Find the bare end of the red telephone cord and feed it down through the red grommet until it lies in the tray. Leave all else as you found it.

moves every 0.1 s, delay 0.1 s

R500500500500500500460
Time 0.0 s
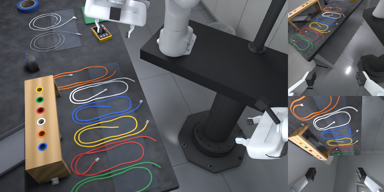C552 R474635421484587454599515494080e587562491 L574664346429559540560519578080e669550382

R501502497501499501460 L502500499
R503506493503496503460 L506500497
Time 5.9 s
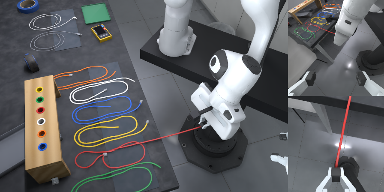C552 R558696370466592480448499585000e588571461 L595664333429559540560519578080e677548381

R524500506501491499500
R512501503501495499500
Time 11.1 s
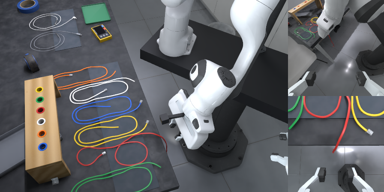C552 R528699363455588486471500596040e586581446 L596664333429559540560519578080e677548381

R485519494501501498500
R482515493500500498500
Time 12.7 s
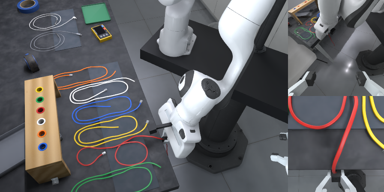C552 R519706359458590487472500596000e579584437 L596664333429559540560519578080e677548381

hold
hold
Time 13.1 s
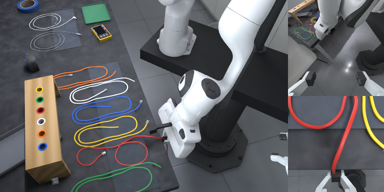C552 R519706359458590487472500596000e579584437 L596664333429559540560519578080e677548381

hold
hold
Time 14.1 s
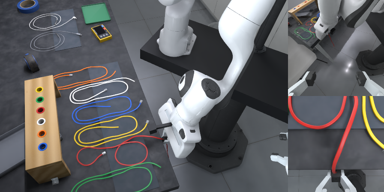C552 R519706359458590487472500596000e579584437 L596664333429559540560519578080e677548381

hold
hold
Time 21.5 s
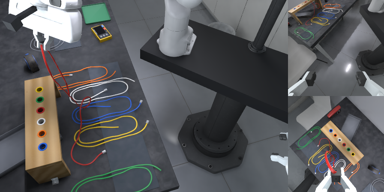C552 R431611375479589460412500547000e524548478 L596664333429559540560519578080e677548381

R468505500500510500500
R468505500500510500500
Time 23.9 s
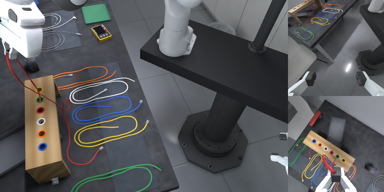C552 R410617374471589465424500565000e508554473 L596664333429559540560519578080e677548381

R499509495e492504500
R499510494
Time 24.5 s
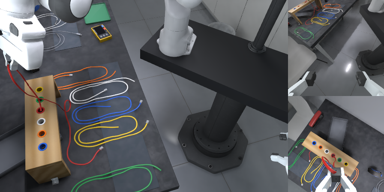C552 R410623368471589465424500565000e504556470 L596664333429559540560519578080e677548381

R501512486
R502512484
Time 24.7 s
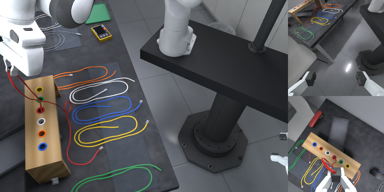C552 R410626365471589466424500565000e502558469 L596664333429559540560519578080e677548381

R502512482
R502512482
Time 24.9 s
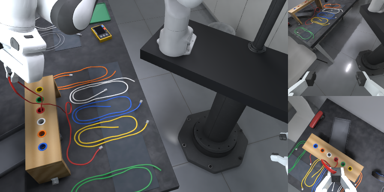C552 R411629361471589466424500565000e500560466 L596664333429559540560519578080e677548381

R502511484
R501509486
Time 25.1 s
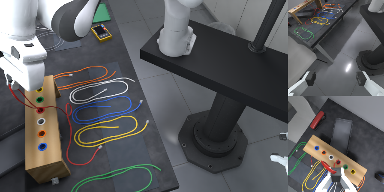C552 R411631357471589466424500565000e498562464 L596664333429559540560519578080e677548381

R501507488
R501506491
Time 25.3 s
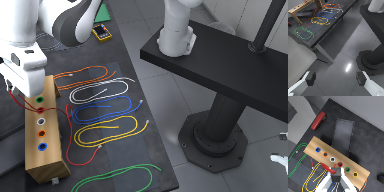C552 R411633355471589466424500565000e497563463 L595664332429559540560519578080e677548381

R501504493
hold
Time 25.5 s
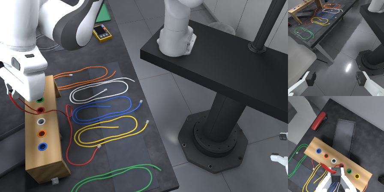C552 R412634353471589466424500565000e496564461 L596664332429559540560519578080e677548381

hold
hold
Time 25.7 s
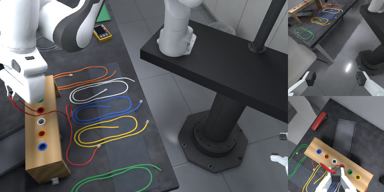C552 R412634353470589465424500565000e496564461 L596664333429559540560519578080e677548381

hold
R501502503
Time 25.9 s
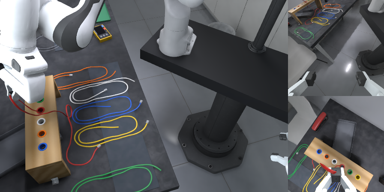C552 R412634353470589465424500565000e496564461 L596664332429559540560519578080e677548381

R502505507
R503508513
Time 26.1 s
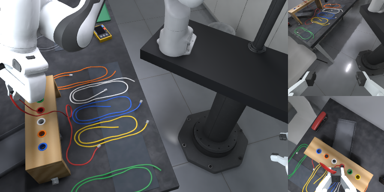C552 R412635354471589465424500565000e497563462 L596664333429559540560519578080e677548381

R504512518
R505516522
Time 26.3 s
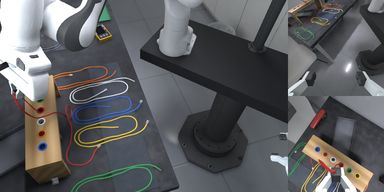C552 R413638358470589465424500565000e498562464 L596664333429559540560519578080e677548381

R506520522
R504523517
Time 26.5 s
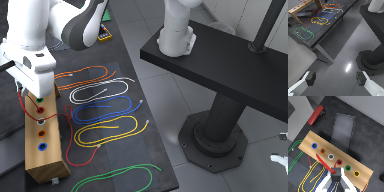C552 R414642363470589465424500565000e499560466 L596664332429559540560519578080e677548381

R502526512
R500530506
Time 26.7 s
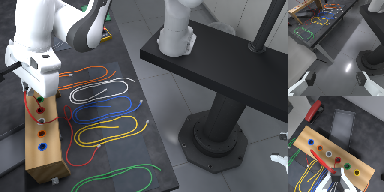C552 R415646365470589465424500565000e499560466 L596664332429559540560519578080e677548381

R499530503
R499530501
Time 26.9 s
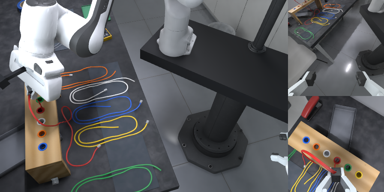C552 R414654367471589465424500565000e496563465 L596664332429559540560519578080e677548381

R499529502
R498524502
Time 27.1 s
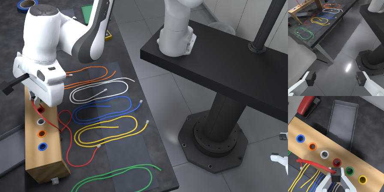C552 R414661367471589465424500565000e494565463 L596664333429559540560519578080e677548381

R499518501
R500509500
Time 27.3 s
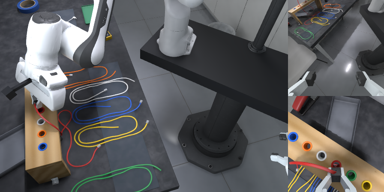C552 R414665367471589465424500565000e492567462 L596664333429559540560519578080e677548381

R500503500
hold
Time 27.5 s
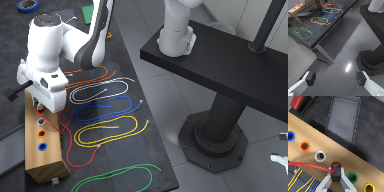C552 R414666367470589465424500565000e492567462 L596664333429559540560519578080e677548381

hold
R500500500500500500535
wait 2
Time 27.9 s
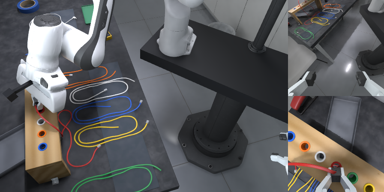C552 R414666367470589465424500565000e492567462 L596664332429559540560519578080e677548381

hold
hold
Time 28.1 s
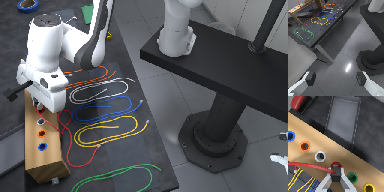C552 R414666367471589465424500565021e492567462 L596664333429559540560519578080e677548381

hold
R500499500
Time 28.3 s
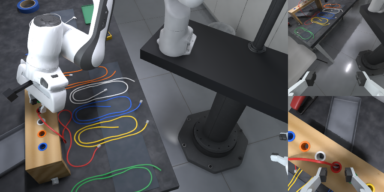C552 R414666367471589465424500565035e492567462 L596664332429559540560519578080e677548381

R500495500
R500488500
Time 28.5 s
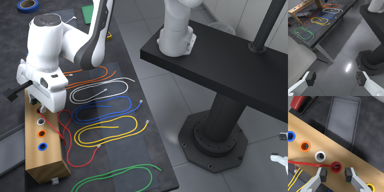C552 R414665367471589465424500565035e492567462 L596664332429559540560519578080e677548381

R500479500
R501471501
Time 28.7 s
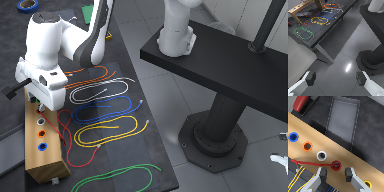C552 R414661367471589465424500565035e494565463 L596664332429559540560519578080e677548381

R505466506
R512467511
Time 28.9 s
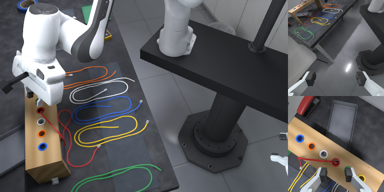C552 R415653368470589465424500565035e497562466 L595664332429559540560519578080e677548381

R520475520
R527483526
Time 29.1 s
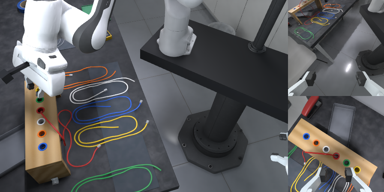C552 R419647372470589465424500565035e503557470 L596664332429559540560519578080e677548381

R529489529
R527493527
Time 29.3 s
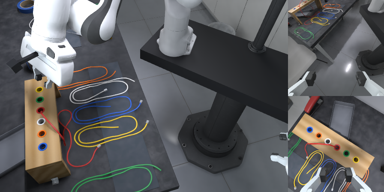C552 R426644379470589465424500565035e511553474 L596664332429559540560519578080e677548381

R520497520
R512498512
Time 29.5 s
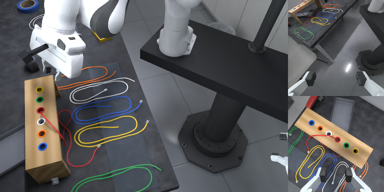C552 R430643384470589465424500564035e517550476 L596664333429559540560519578080e677548381

R505500506
hold
